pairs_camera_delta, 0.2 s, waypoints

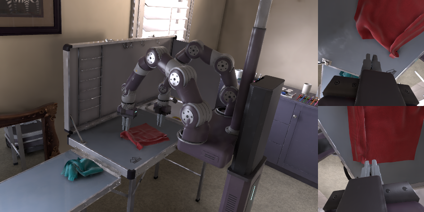R 9 103 1644, -10 92 38, -73 -33 60, 8. L -179 117 1522, -12 91 39, 93 24 -28, 7. Base. Camera 1580, 11 -92 -37

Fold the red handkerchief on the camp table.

R: position x=+21 y=+20 z=-20 rotation rx=-0.3 ry=+0.5 rz=+0.0 grip=-8 | L: position x=-12 y=-4 z=+22 rotation rx=+0.3 ry=+0.3 rz=+0.3 grip=-7 | base forward=+0 left=+0 turn_left=+0.0
